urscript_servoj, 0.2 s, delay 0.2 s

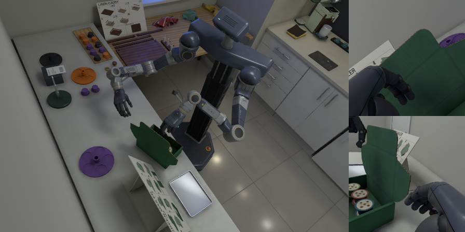R joints 53 50 -42 67 92 -86 -33, 545 -255 163, -11 59 -80, 80 53 28, 76, tips 15 1 125, 21 92 126, 4 92 125, -13 93 122, -27 91 109. L joints 19 71 -68 100 31 -90 57, 548 18 237, 20 -3 -98, -97 13 -20, 26, tips 15 -27 124, 24 -67 126, 7 -68 125, -10 -40 65, -21 -39 60. Torso joints 634. Base. Camera 1215 357 1334, -56 -26 -79, -60 78 16
servoj([0.9180, 0.8765, -0.7327, 1.1710, 1.6032, -1.4990, -0.5677]) # right
rq_move(54) # right
set_thumb([0.015, 0.001, 0.125]) # right
set_index([0.021, 0.092, 0.126]) # right
set_middle([0.004, 0.092, 0.125]) # right
set_ring([-0.013, 0.093, 0.122]) # right
set_little([-0.027, 0.091, 0.109]) # right
servoj([0.3364, 1.2463, -1.1865, 1.7537, 0.5378, -1.5660, 0.9893]) # left
rq_move(186) # left
set_thumb([0.015, -0.027, 0.124]) # left
set_index([0.024, -0.067, 0.126]) # left
set_middle([0.007, -0.068, 0.125]) # left
set_ring([-0.010, -0.040, 0.065]) # left
set_little([-0.021, -0.039, 0.060]) # left
set_torso([0.634])
set_base([0.000, 0.000, 0.0000])

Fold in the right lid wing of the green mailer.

servoj([0.9116, 0.8439, -0.7126, 1.1870, 1.5812, -1.4264, -0.2766]) # right
set_thumb([0.015, 0.002, 0.125]) # right
set_middle([0.004, 0.091, 0.125]) # right
set_little([-0.028, 0.094, 0.107]) # right
servoj([0.0643, 1.4375, -1.0727, 1.4820, 0.5633, -1.7076, 1.0470]) # left
rq_move(199) # left
set_thumb([0.015, -0.030, 0.124]) # left
set_index([0.024, -0.064, 0.125]) # left
set_middle([0.007, -0.064, 0.125]) # left
set_ring([-0.010, -0.040, 0.066]) # left
set_base([0.000, 0.000, 0.0001])
